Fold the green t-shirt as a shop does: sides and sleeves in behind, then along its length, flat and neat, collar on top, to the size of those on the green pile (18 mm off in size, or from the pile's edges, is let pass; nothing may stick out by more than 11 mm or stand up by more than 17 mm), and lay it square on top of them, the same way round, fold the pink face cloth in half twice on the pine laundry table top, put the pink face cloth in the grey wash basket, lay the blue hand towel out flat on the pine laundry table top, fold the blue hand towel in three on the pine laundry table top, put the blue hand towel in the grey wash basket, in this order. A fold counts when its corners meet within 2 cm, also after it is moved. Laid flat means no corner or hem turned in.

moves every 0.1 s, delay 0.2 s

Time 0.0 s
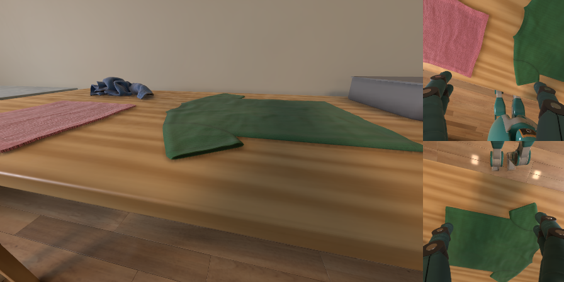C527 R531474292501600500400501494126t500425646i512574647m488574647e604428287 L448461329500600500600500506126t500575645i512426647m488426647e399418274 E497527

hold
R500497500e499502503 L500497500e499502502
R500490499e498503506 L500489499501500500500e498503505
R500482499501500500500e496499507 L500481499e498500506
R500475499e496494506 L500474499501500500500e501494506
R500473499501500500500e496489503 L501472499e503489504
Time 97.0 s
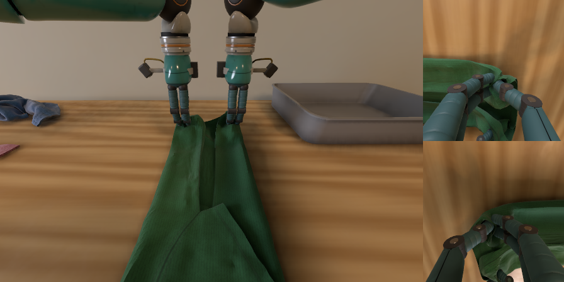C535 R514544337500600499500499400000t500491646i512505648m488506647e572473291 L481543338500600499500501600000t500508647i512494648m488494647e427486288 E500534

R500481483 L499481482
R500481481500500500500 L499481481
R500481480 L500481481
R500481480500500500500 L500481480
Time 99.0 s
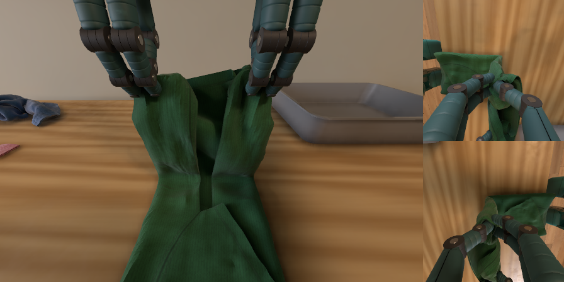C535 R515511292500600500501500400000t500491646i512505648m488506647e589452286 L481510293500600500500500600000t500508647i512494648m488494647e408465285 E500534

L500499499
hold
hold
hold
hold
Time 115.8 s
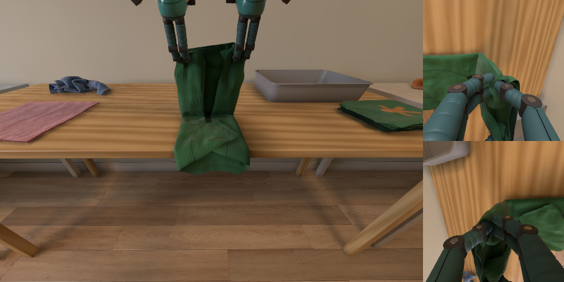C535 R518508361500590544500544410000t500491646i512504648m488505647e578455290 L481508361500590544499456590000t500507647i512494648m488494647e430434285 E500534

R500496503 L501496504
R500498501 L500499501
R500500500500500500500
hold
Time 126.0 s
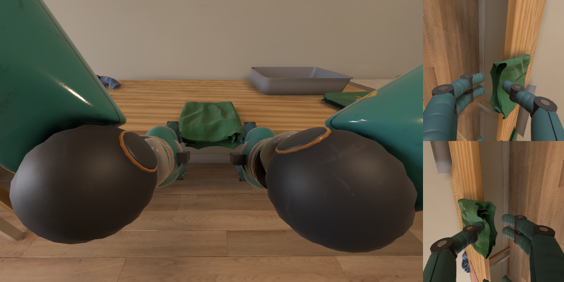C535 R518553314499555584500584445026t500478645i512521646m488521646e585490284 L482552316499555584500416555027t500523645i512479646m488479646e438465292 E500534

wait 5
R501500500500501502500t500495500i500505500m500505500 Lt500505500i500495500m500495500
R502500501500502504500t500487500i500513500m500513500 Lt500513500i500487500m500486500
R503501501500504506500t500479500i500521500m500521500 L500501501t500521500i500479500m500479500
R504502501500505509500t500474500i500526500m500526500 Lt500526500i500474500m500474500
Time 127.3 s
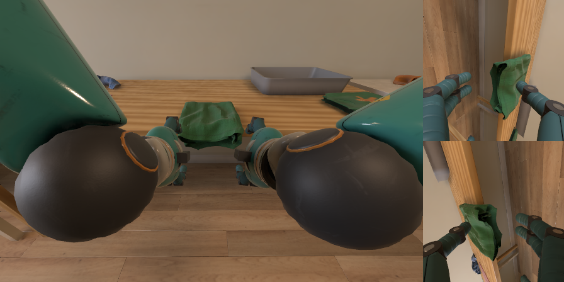C535 R521554315499554584481583447088t500447646i512552647m488552647e590494281 L482553316499555584500416555088t500553646i512448647m488448647e438466292 E500534

R506502502500508515500i500512500m500511500 L500502502t500507500i500490499m500490499
R507502502500508515500t500497500m500506500 L500502502t500505499
R507502502500508515500i500503500 L501502502t500503500
R506502502500508514500 L501502502501500500500
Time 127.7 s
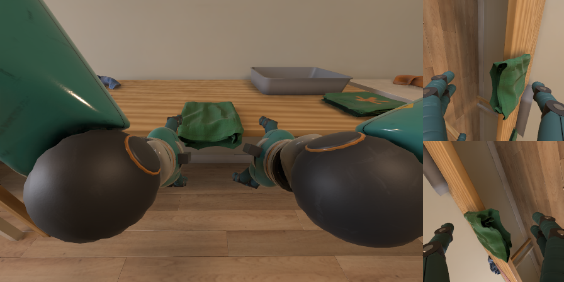C535 R524555316497554584457575450126t500425645i512572647m488571647e596497277 L482554317500554584500416554126t500573646i512428647m488428647e438467292 E500534

R506502503501508514500 L500502502
R505502502500508515500t500501500 L500502502
R505502502500507515500e509504492 L500502502e504499500
R505501502500507514500 L501502502501500500500e506499500
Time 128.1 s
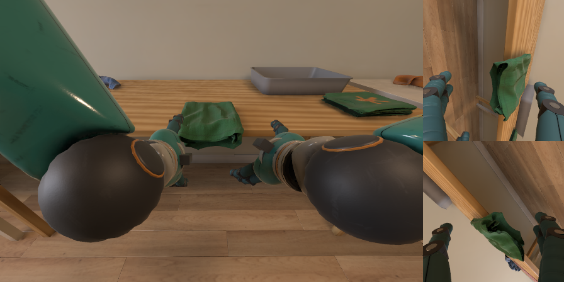C535 R526555317496553585435563457126t500424645i512574647m488574647e600501272 L482554318500553585500415553126t500575646i512426646m488426646e438468292 E500534

R506502502500508514500 L501502502e505500500
R505502502500508515500 L500502502e503500500
R504503502499508515500 L500502502e503500500
R503501502499508514500 L501502502e503500500
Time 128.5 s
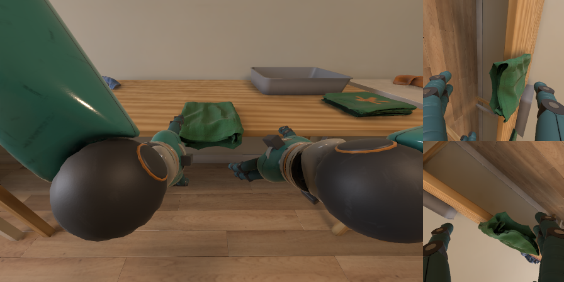C535 R529556318494552585417544467126t500425645i512574647m488574647e604503269 L482556319499552585500415552126t500575646i512426646m488426646e441467292 E500534

R503501502500507514500 L501503502501500500500e504501500
R503502502500507515500 L500502502e504501500
R502502502499507515500 L500502502e503500500
R502502502499508515500 L500502502e503500500
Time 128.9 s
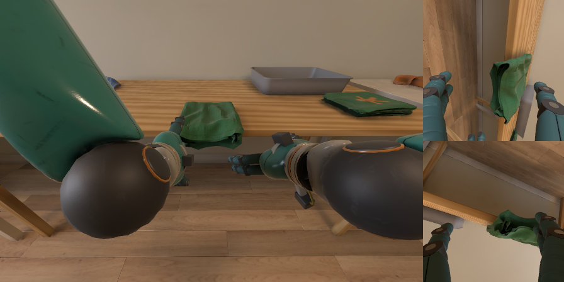C535 R530557319493552585407527476126t500425645i512574647m488574647e607506264 L482556320499552586500414552126t500575646i512426646m488426646e442468292 E500534

R502502502499508515500 L500502502e503501500
R501502502499507514500 L501502501501500500500e503501500
R500502502499507514500 L501502502e504501500
R500502502499508515500 L500502502e503501500
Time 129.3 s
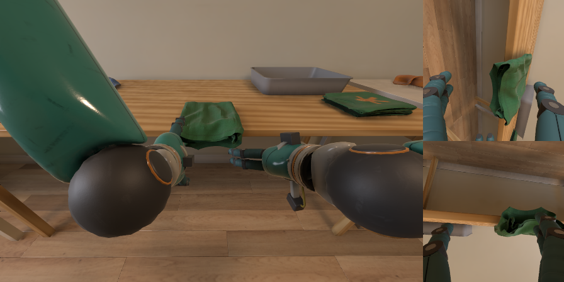C535 R531558320491551585401502489126t500425645i512574647m488574647e608509260 L483557321500551586500414551126t500575646i512426646m488426646e443468292 E500535

R500502502499508515500 L500503502e503501500
R499501503500507515500 L501502502501500500500e503500499
R498502502499507515500 L501502502e503501499
R498502501498507514500 L500502502e503501500
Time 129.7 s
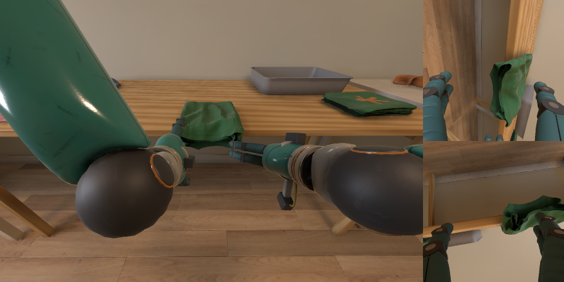C535 R531558321490550586402481500126t500425645i512574647m488574647e609513257 L483558322499550586500414550126t500575646i512426646m488426646e445468292 E500535

R498502502499508514500 L500503502e503501501
R498501503499507515500 L500502502e503501500
R497502502499507515500 L500502502501500500500e503501499
R497502502499507515500 L501501502e503501499
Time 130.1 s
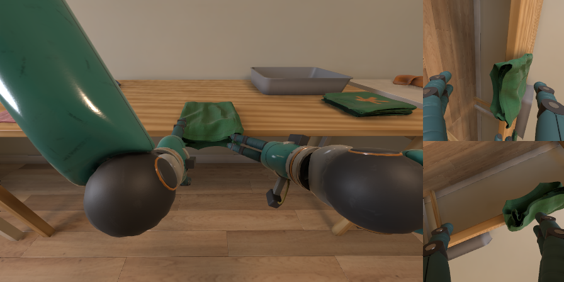C535 R530559322488550586410458512126t500425645i512574647m488574647e608517253 L483559322499550587500413550126t500575646i512426646m488426646e446468292 E500535

R496503501498507515500 L501503502e503502500
R497502502498507514500 L500503502e503502500
R496501503498507515500 L500502502501500500500e503501500
R495501503499508515500 L500501502e503501499
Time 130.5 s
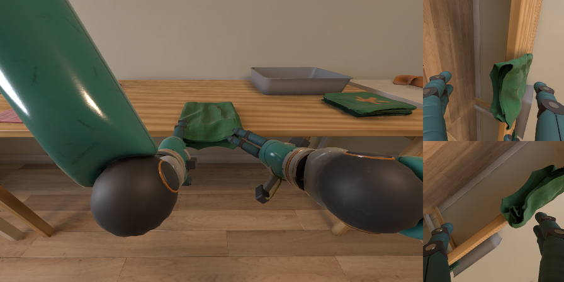C535 R528560322487549586422441522126t500425645i512574647m488574647e607522249 L483560323500549587500413549126t500575646i512426646m488426646e447469292 E500534

R495503501498508514500 L500502502e503502499
R495502502498507515500 L501502502e503501500
R495502502498507515500 L501503501500500500500e503502500
R494502502498507515500 L500502502501500500500e502502500
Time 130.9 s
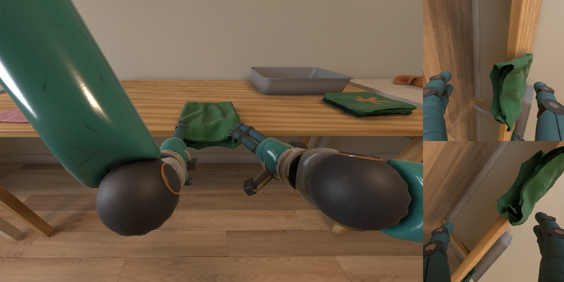C535 R526561324486549586443425533126t500425645i512574647m488574647e604526246 L483561324499548587500413548126t500575646i512426646m488426646e449469291 E500534

R494501502499507515500 L500501502e502501499
R494502502498507515500 L500502501
R495501502498507514500 L501501501
R494502502498506514500 L501502501
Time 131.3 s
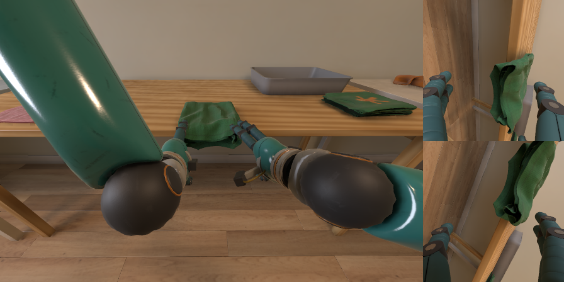C535 R524562325485548587463416540126t500425645i512574647m488574647e600531242 L484562325499548588500412548126t500575646i512426646m488426646e449470291 E500534

R495502501498505512500
R496501501499505510500 L500500501
R497501501499504507500 L500501501501500500500
R497501502499502505500
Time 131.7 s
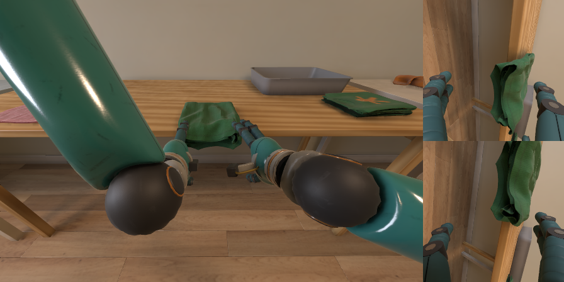C535 R521562325483547587486412545126t500425645i512574647m488574647e597535238 L484563325499548588500412548126t500575646i512426646m488426646e449470291 E500534

R497500504 L500500504
R498500508 L500499509e501496501
R497499512 L500499513e501495501
R496499515 L500500515e499496500
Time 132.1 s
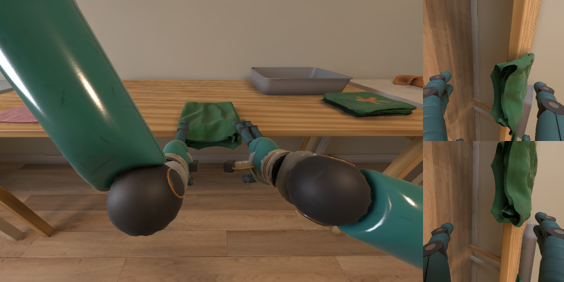C535 R520563327482547586490412546126t500425645i512574647m488574647e595536239 L484562327499547588500412547126t500575646i512426646m488426646e450470291 E500534

R496498517 L499499517
R496500517 L500500516
R496500516 L500501515
R496499516 L500499516
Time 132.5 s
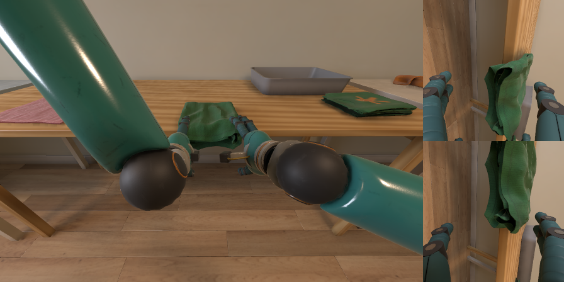C535 R519562334483547586490412546126t500425645i512574647m488574647e592535244 L484562334499547588500412547126t500575646i512426646m488426646e449469291 E500534

R497499513e495496511 L500499514
R498499510e497497509 L500499510
R499500505e498499505
Re499500501 L500500501
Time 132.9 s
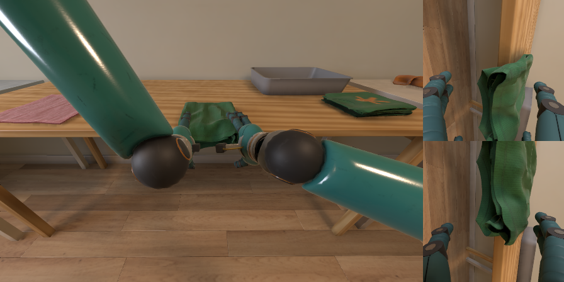C535 R517562340483547586490412546126t500425645i512574647m488574647e589533248 L484562340499547588500412547126t500575646i512426646m488426646e448469291 E500534

hold
hold
hold
hold
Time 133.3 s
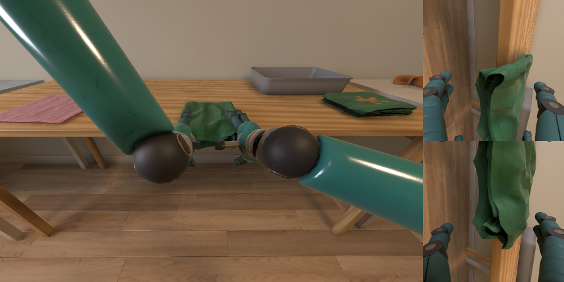C535 R517562341483547586490412546126t500425645i512574647m488574647e589533249 L484562341499547588500412547126t500575646i512426646m488426646e448469291 E500534

R500499505 L500499505
R500498511 L500499510e502497500
R500497515 L500499515
R500497516 L501499517e495501500
R500496518 L500498517
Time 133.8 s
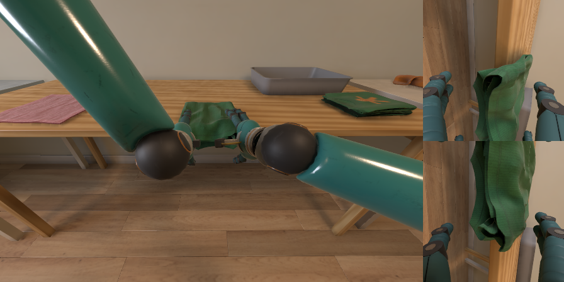C535 R517562344482547586490412546126t500425645i512574647m488574647e588532251 L484562343499547588500412547126t500575646i512426646m488426646e448468291 E500534

R499497517 L500498517
R500497515 L500499515
R500498512 L500499512e495503500
R500499507 L500499507
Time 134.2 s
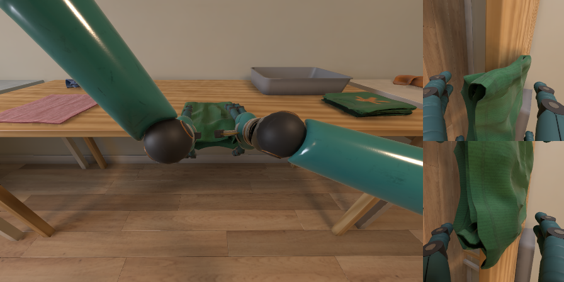C535 R517560352482547586490412546126t500425645i512574647m488574647e586530255 L484561352499547588500412547126t500575646i512426646m488426646e447469291 E500534

hold
hold
hold
R500498500t500505500i500495500m500495500 L500498500t500495499i500506500m500506500
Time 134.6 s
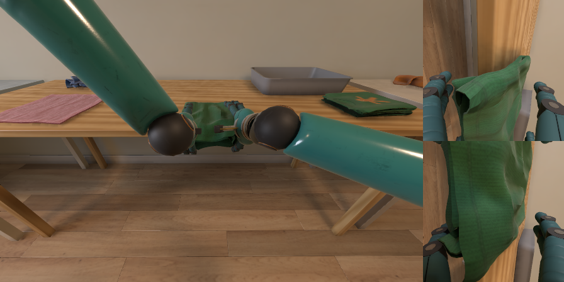C535 R517560354482547586490412546126t500425645i512574647m488574647e585529257 L483561354499547588500412547126t500575646i512426646m488426646e446470291 E500534

R500497500t500512500i500488500m500488500 L500496499t500488499i500513500m500513500
R501496499t500512500 L500496499i500512500m500512500
R501497498t500510500i500490499m500490499 L500497499t500490500i500512500m500512500
R500498498t500507500i500490499m500490499 L500497498t500492500i500512500m500512500
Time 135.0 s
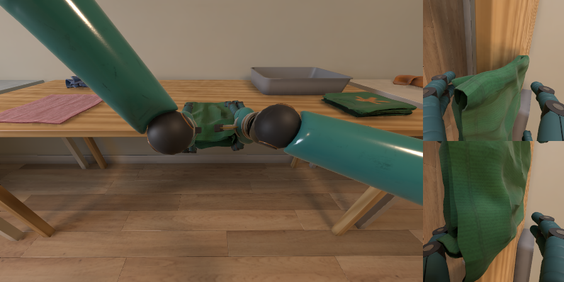C535 R517559353482547586490412546111t500435646i512564647m488563647e586529257 L484560353499547588500412547111t500565645i512437647m488437647e445469292 E500534

R500498499t500506500i500490500m500490500 L500497498i500512500m500512500
R500498499t500505500i500489500m500489500 L500497499t500494500i500512500m500512500
R501497498t500506500i500488500m500488500 L500497499t500494500i500512500m500512500
R501497498t500507500i500489500m500489500 L500497498t500493500i500512500m500512500
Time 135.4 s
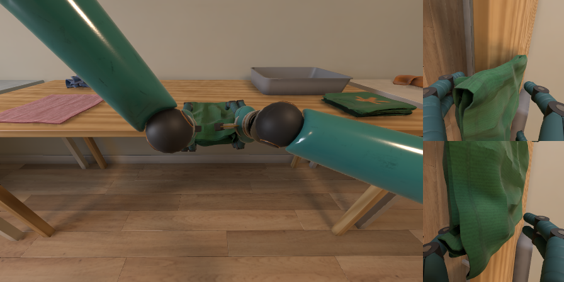C535 R517558353482547586490412546092t500443646i512553647m488552647e586529257 L484558353499547588500412547090t500557646i512450647m488450647e445468292 E500534

R500498499t500508500i500489500m500488500e502498502 L500497498t500492500i500512500m500512500
R500498499t500508500i500489500m500489500e502498502 L500498499t500491500i500505500m500505500
R500498498t500508500i500495500m500495500e501499500 L500498499t500490500i500505500m500505500
R500497498t500509500i500495500m500495500e501500500 L500497498t500490500i500504500m500504500
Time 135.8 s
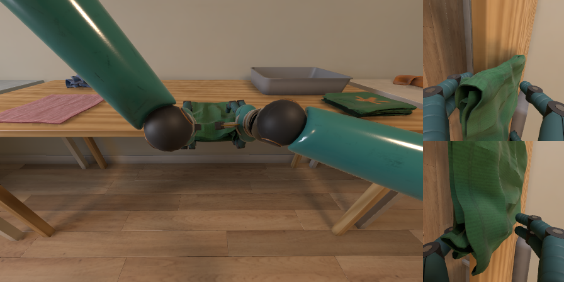C535 R517557352482547586490412546068t500452646i512538647m488537647e587528257 L484557352499547588500412547068t500547646i512462647m488462647e445467292 E500534

R500497499t500509500i500497500e501500500 L500496498t500491500
R500498499t500509500e501500500 Lt500499500
R500497499t500502499i500496499m500496499e501499500 L500496499t500495499i500506499m500506499
R500498498t500507499i500491499m500491499e501500500 L500497498t500499500i500501500m500501500
